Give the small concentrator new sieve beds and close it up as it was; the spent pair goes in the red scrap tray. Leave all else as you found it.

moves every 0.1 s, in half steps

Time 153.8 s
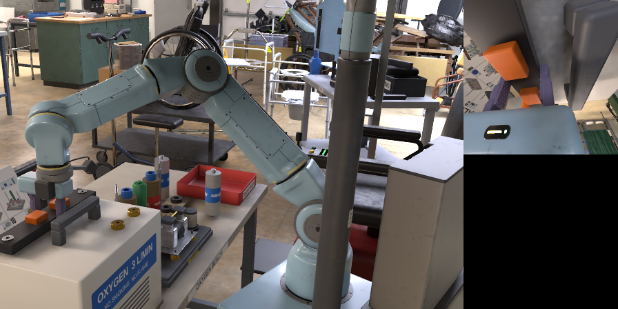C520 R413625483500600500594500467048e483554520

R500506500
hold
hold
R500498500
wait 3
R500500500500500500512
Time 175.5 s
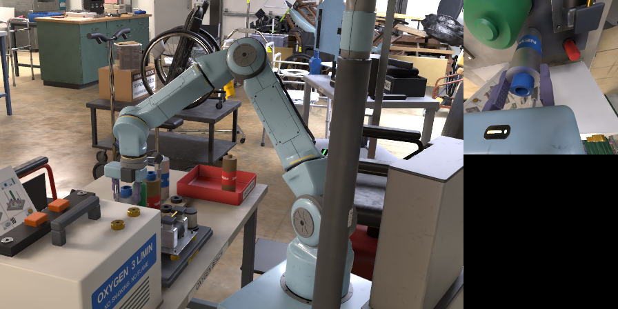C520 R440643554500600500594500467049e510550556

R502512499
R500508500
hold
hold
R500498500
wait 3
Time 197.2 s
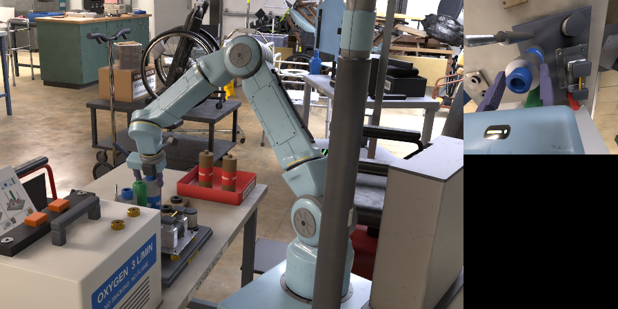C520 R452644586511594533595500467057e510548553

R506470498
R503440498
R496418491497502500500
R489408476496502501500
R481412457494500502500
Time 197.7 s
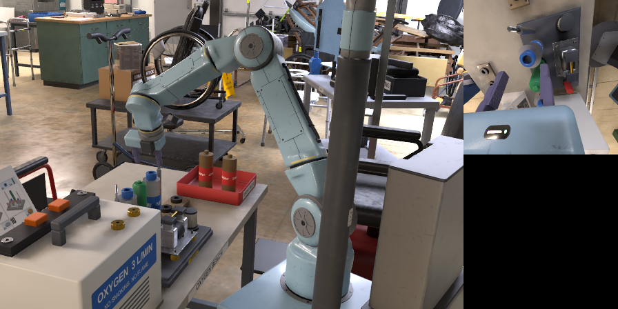C520 R451625583511595531594500467057e515542547

R471428434491500502500
R462450416490500503500
R458472404490500503500
R456486398490500503500
R455496396490500503500e475504484
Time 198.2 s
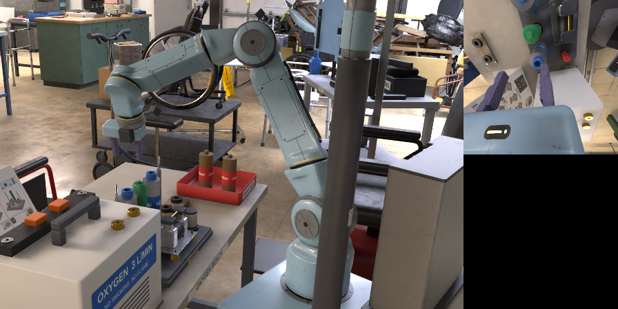C520 R440615558508597522594500467057e513538538

R455498396490500503500e472508486
R456498398490500503500e470510483
R457498395490500503500
R455494396491500504500
R455492396488500504500
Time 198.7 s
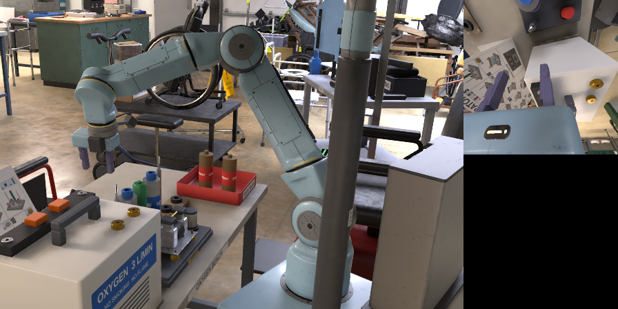C520 R428614530504599513594500467057e504541532

R455494396488500504500
R457496395490500503500
R464498392491500504500
R470498393491500504500
R477498392490500503500
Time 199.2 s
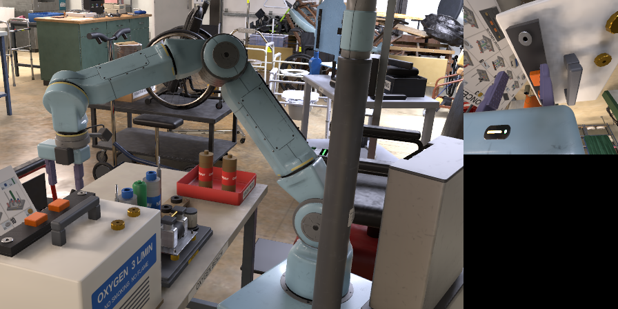C520 R417613501501600503594500467057e494545524

R479498396492500503500
R485498414e473514470
R491502437498500501500
R494512469
R499518488
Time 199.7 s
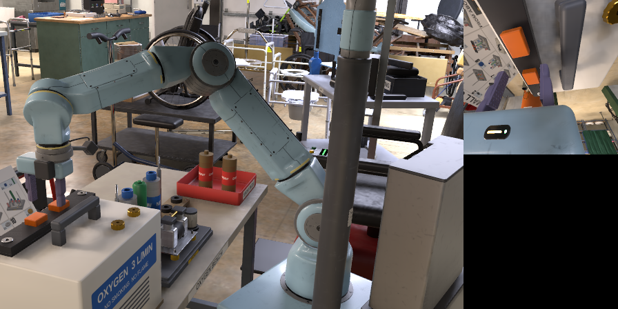C520 R414614483500600500594500467057e487549517

R500514497
R500508500
R500504500
hold
hold
hold
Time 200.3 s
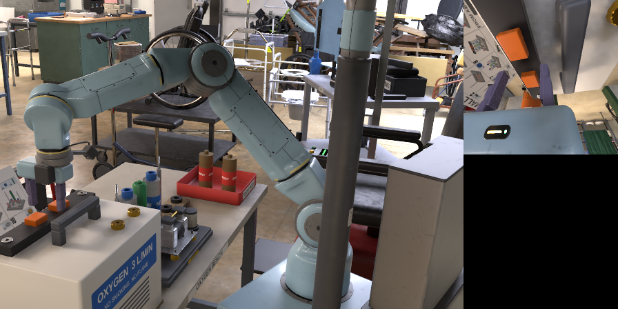C520 R414616483500600500594500467057e487549517

R500510500
R500522500
R500528500
R500530500
R500528500
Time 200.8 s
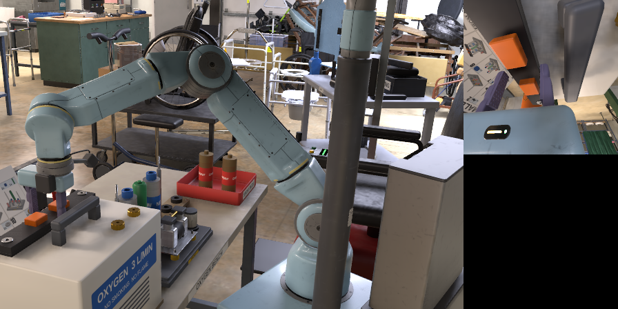C520 R414621483500600500594500467057e485551517

R498526501
R497518502
R494508502
hold
hold
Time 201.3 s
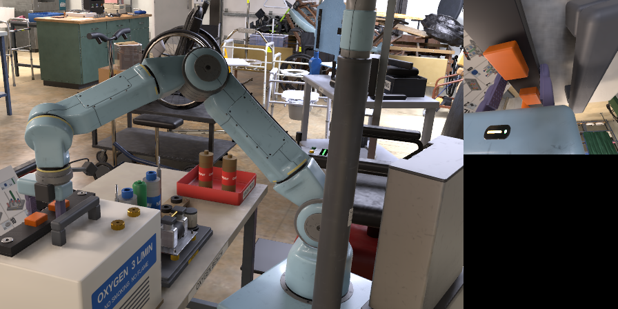C520 R413625483500600500594500467057e484552518

hold
R500500500499500498460
R500500500499500498460
R500502500500500500460
R500500500500500500460
R500500500500500500490
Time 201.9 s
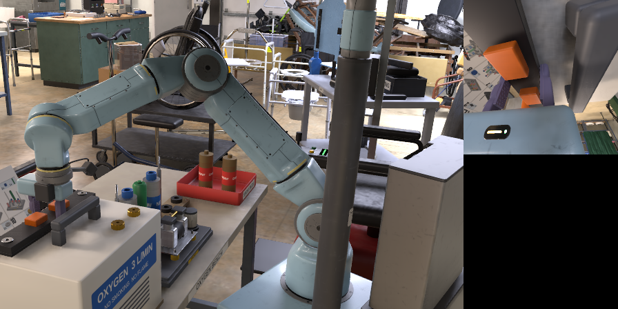C520 R413625483500600500594500467048e484552518

R500500500500500500490
R501496504500500500490
R502490513
R508482534
R517478560
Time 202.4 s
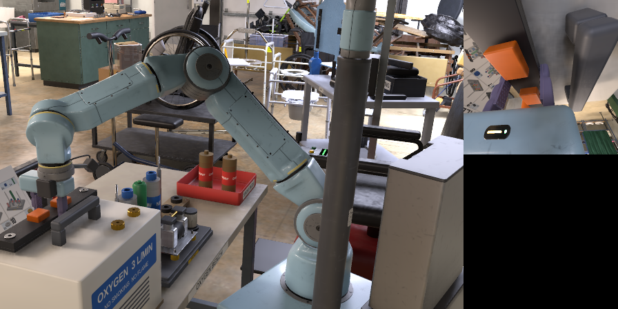C520 R414624487501600500594499467048e485551520

R523474585
R530474597
R534474602
R537474602
R539478603
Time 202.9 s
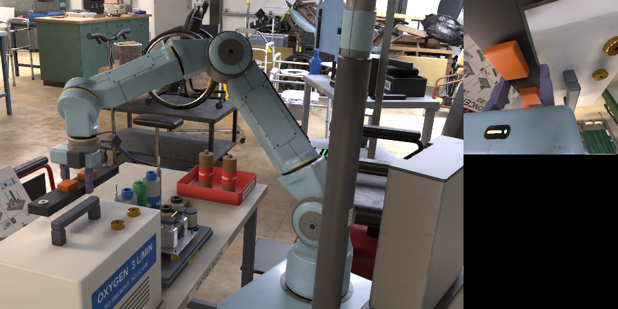C520 R423617513500600500594500467048e499544531

R539486603e553484541
R539492603
R539500603
R541506602
R541512602
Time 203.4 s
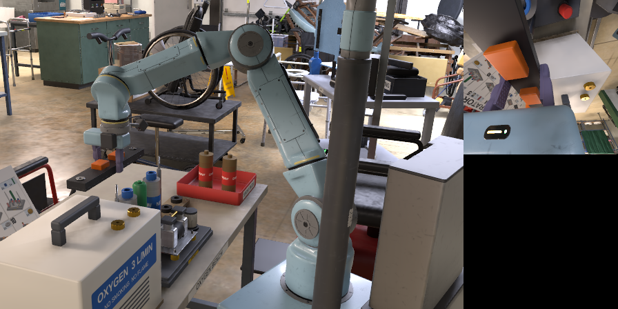C520 R434616541501600500594499467048e511540540

R539516603498502501500
R538516601
R537516592
R530514577
R521514554503500500500
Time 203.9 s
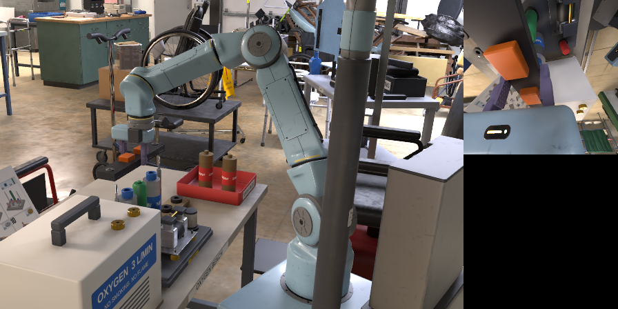C520 R444621566500600499594499467048e519542550

R510518527
R504518509
R501512502
R500506500
hold
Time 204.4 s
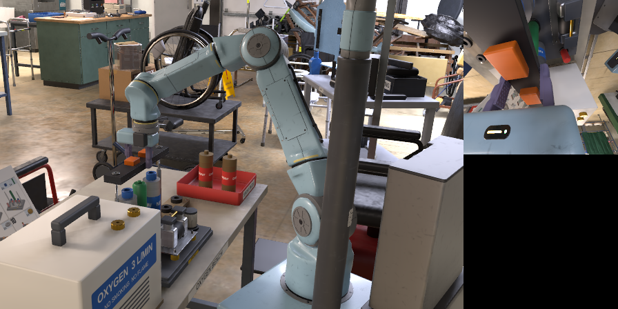C520 R446625570500600500594500467048e519543552

hold
hold
R500506500
R502516499498500501500
R502522499e499508516
R500522500
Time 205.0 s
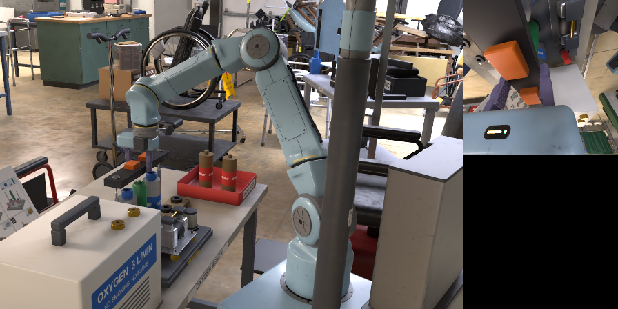C520 R446628570500600499594500467048e519544553

R499526498
R500528500
R500522500
R500518500
R500516500
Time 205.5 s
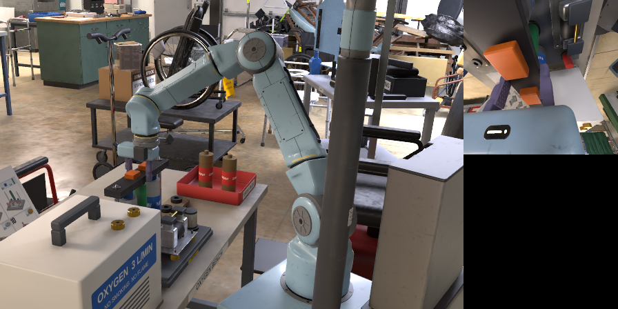C520 R446635570500600499594500467048e517546556

R500514500
R500508500
hold
hold
R500498500500500500500
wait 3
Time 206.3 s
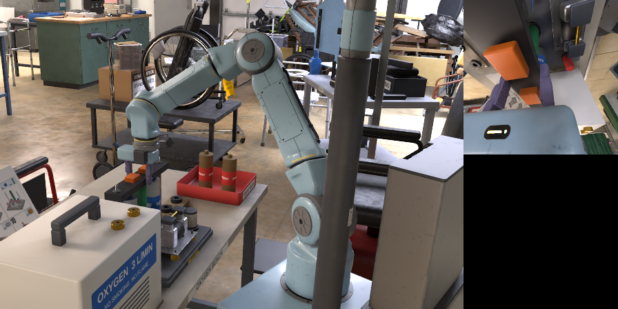C520 R446636570500600500594500467048e516547556

R500500500500500500510
R500500500500500500508
hold
hold
R500498500
R504490499
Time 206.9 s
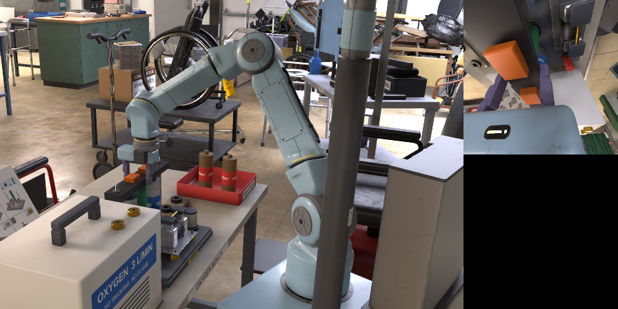C520 R446636570500600500594500467056e516547556

R508476497
R506452495
R504432485500496500500
R510422463500488500500
R514426442499482498500
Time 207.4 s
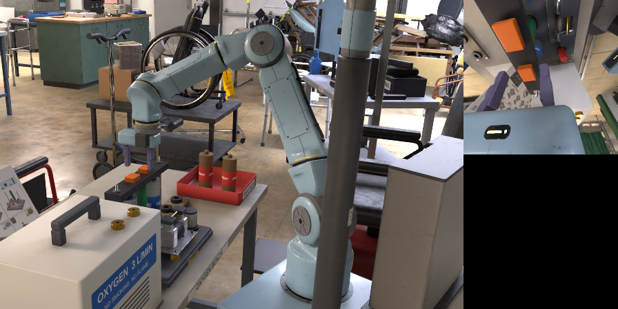C520 R448622565500600500596500471056e522540549

R513438423499480498500
R510456410500478500500
R507470402500478500500
R507480400499478498500
R506488398499478498500
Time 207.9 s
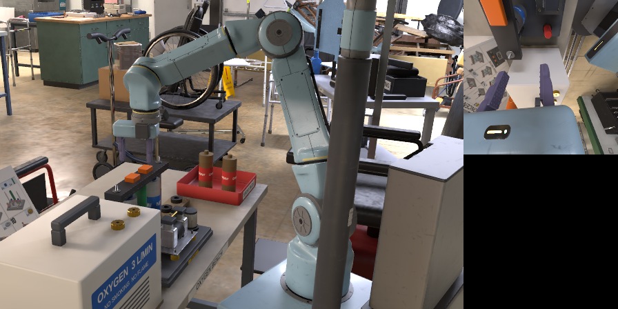C520 R450610541500600500600500490056e527532535

R508492397498478501500
R509496398498478501500
R511502397500476500500
R509508398500478500500
R507512405500482500500
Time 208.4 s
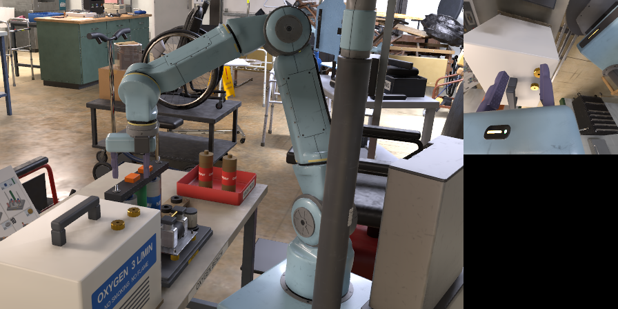C520 R452610513500600500599500512056e527529525

R505518424500488500500e482504493
R504522445
R501524472
R500522487
R502516499
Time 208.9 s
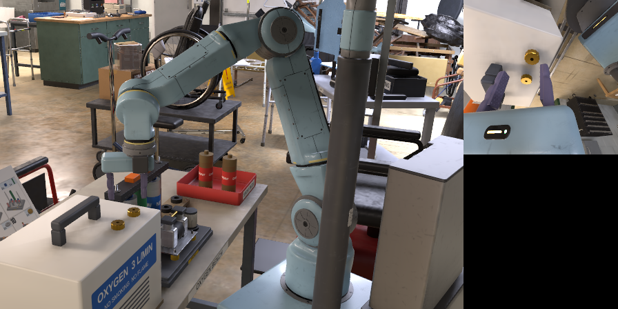C520 R453616500500600500598500517056e523530524

R501508502
R498504501
hold
R500500500
hold
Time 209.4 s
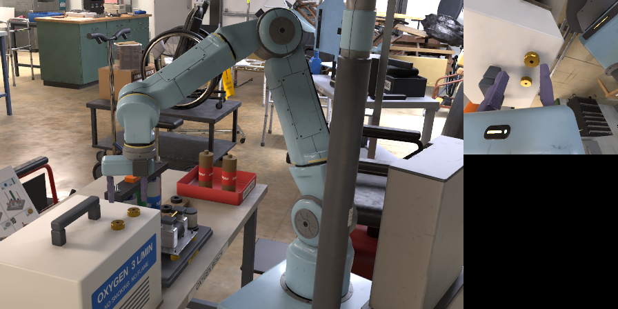C520 R453617500500600500599500517056e522531525

R500500500500498500500
hold
hold
R500514500500500500478
R500528500
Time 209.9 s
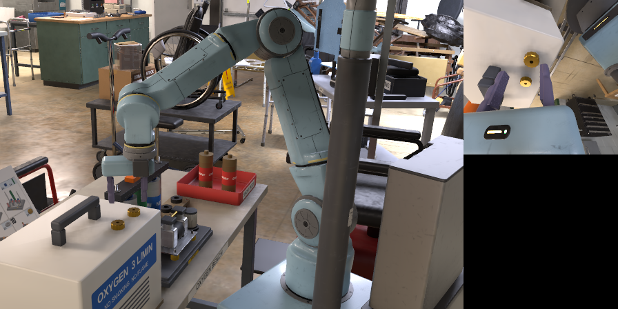C520 R453618500500600500598500518055e521531525

R500534500
R500532500
R497522500
R494512499
hold
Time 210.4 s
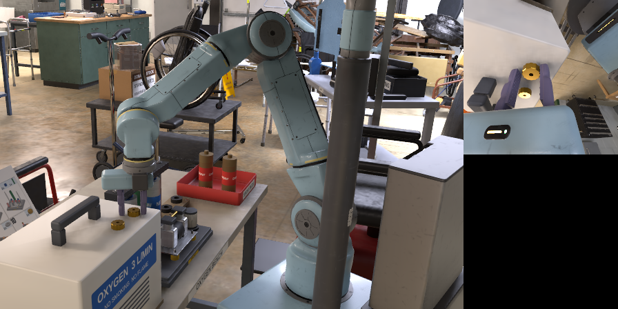C520 R452625500500600500598500518034e517533527

R497500500
hold
hold
hold
R500500500500500500488
hold
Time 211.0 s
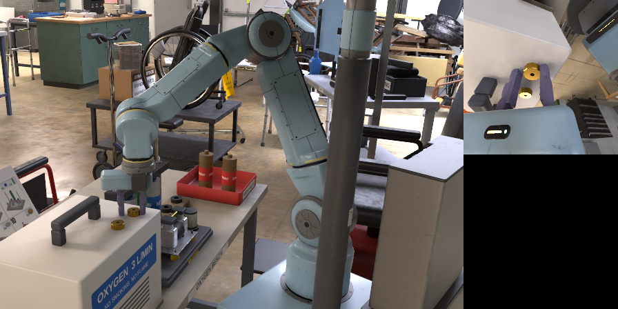C520 R452625500500600500598500518028e517533527

hold
hold
R501498502
R502490509500500500496
R500480520
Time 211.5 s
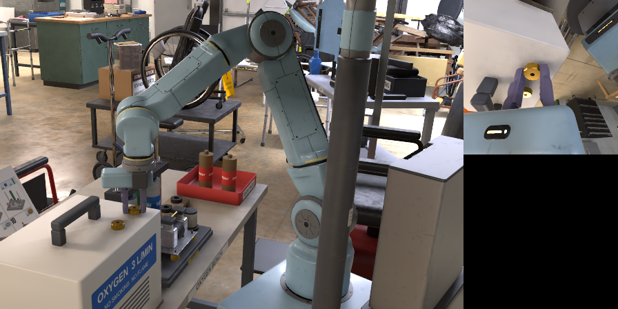C520 R452624501500600500598500518025e518533527

R499472546
R499468573
R499472593
R500478600
R499484606
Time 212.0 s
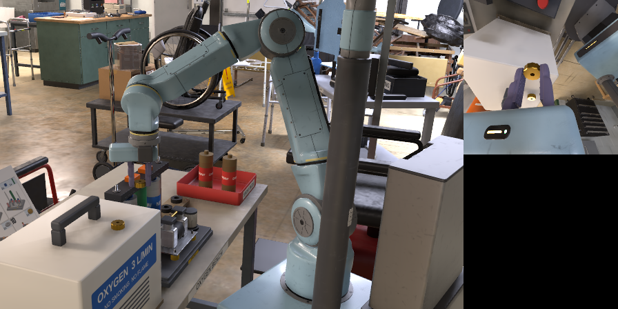C520 R452617524500600500598500518025e525531531

R501488604
R500492607
R499494606
R500494607
R499494606
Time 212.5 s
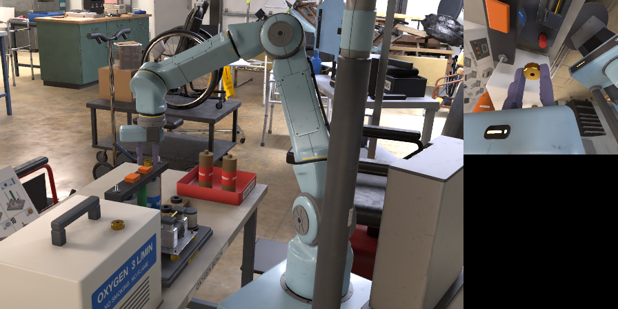C520 R453614553500600500598500518025e528534541

R500494607500500500500
R500496607
R499498606
R499500606
R500506607e493538558
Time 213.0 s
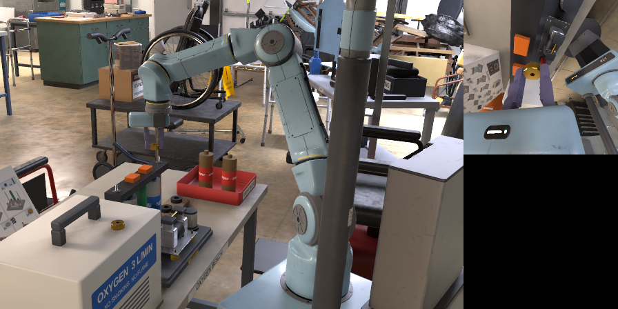C520 R453614582500600500598500518025e527541554

R499510603
R499514588
R500518567
R502522539
R500522517
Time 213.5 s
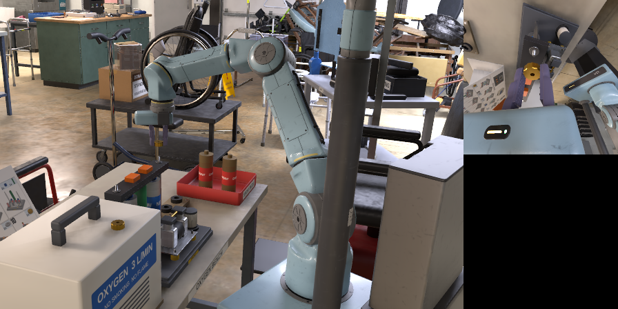C520 R453619600500600500598500518025e525550566

R498516501
R499510498
hold
hold
R500500500
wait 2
R500516500
